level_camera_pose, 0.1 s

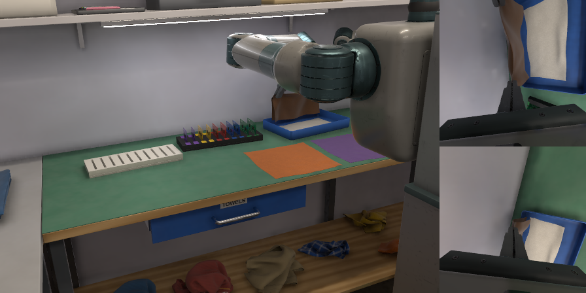R 402 385 1762, -26 83 50, 39 56 -72, 2. L 227 386 1667, -27 82 50, 39 57 -72, 2. Base. Camera 534, -1 34 94, 100 4 0
R600596691474583550539556428002 L557597667473582550539557428002 B500500500

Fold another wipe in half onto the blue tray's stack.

R600597691473582550539557428001 L557597667473582551539558428002
